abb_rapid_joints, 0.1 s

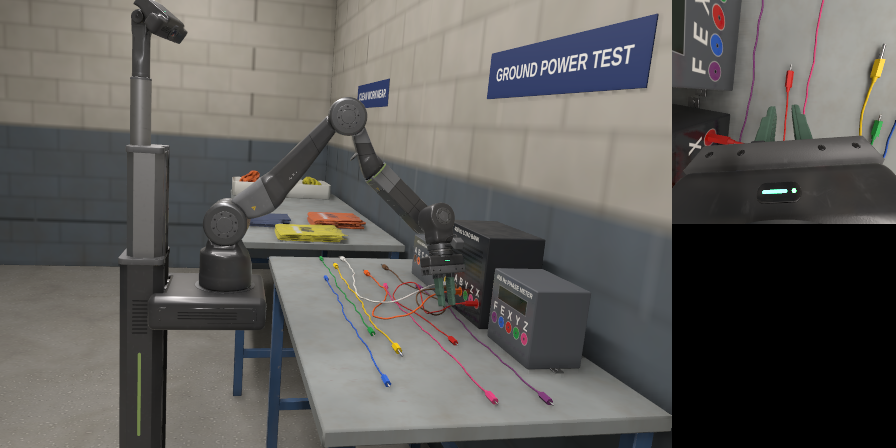R joints 6 52 79 -27 44 87, 641 -189 933, 10 -32 -94, -96 -27 -1, 22. Torso joints 512. Base. Camera 84 -1546 1370, 18 97 -17, 98 -17 7
MoveAbsJ [5.9,52.0,79.2,-26.7,43.8,86.9], vmax, fine, tool0;
g_MoveTo 21.6;
Set_torso [511.9];
Set_base [0.0,0.0,0.0];

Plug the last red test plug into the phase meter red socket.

MoveAbsJ [7.5,55.0,77.0,-27.0,45.6,94.1], vmax, fine, tool0;
Set_base [0.1,0.0,0.0];
